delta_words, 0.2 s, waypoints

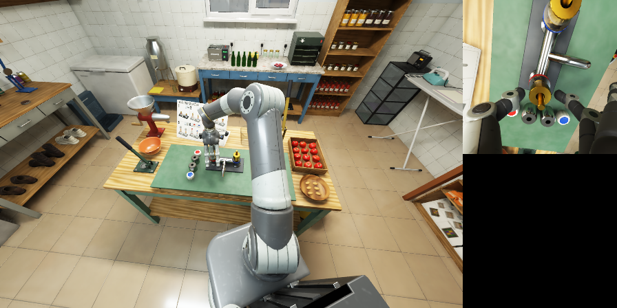R -116 725 647, 0 100 -4, 8 -4 -100, 56, tips 0 -41 176, 30 125 156, 0 39 178, -30 124 157. Base. Head -19 49. Camera 895, 0 75 66, 100 0 0

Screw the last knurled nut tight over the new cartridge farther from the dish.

R right 0 tipaway 0 close 10t500505500i500500500m500495500r500499500 B500500500 E500500
